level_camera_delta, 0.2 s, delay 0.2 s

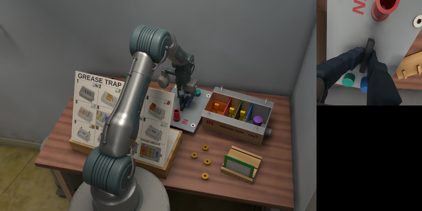R 52 1144 1119, 0 100 1, -90 -1 43, 13. Base. Camera 1197, -4 72 69, 100 6 0

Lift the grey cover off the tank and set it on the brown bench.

R500511501500500500487 B500500500
